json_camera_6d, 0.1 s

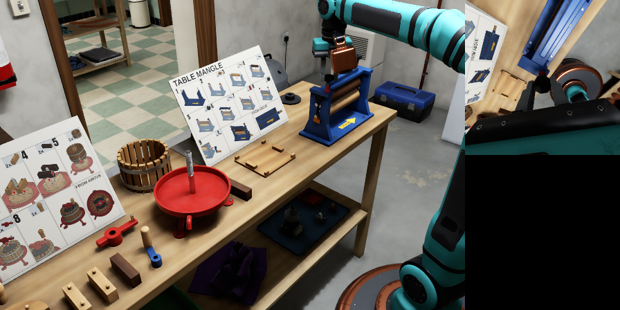R 306 -248 1310, 4 83 55, 100 -3 -3, 31. Base. Camera 765, -4 -83 -55
{"arm": {"position": [0.306, -0.248, 1.310], "rotation": [0.004, -0.550, 0.835, 0.999, -0.031, -0.025], "gripper": 0.031}, "base": [0.000, 0.000, 0.000]}

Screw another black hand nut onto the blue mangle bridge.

{"arm": {"position": [0.307, -0.242, 1.314], "rotation": [0.003, -0.549, 0.836, 0.999, -0.033, -0.026], "gripper": 0.001}, "base": [0.000, 0.000, 0.000]}
